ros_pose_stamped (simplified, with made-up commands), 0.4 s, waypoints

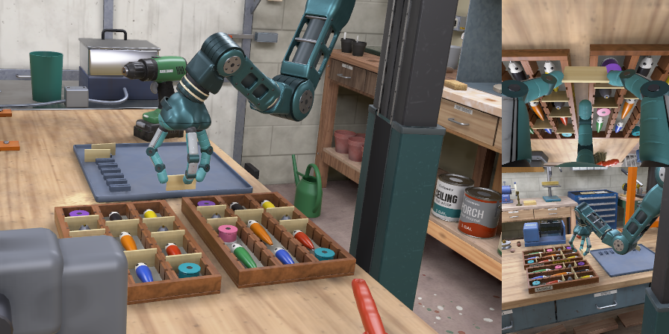R 441 307 86, -3 17 -99, -95 30 8, 51, tips 0 -40 153, 35 20 152, -19 11 148. Base. Camera 538 1486 490, -18 -94 -30, -98 16 8
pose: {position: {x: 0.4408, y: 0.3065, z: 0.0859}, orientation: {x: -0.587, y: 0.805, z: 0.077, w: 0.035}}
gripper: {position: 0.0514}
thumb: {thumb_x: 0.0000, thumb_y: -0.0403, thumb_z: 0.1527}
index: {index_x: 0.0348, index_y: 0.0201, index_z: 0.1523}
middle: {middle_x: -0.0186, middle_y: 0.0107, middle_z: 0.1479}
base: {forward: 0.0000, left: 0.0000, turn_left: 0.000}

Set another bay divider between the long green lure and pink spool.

pose: {position: {x: 0.3777, y: 0.4342, z: 0.0847}, orientation: {x: -0.587, y: 0.805, z: 0.080, w: 0.035}}
gripper: {position: 0.0365}
thumb: {thumb_x: 0.0000, thumb_y: -0.0247, thumb_z: 0.1492}
index: {index_x: 0.0169, index_y: 0.0091, index_z: 0.1464}
middle: {middle_x: -0.0178, middle_y: 0.0105, middle_z: 0.1472}
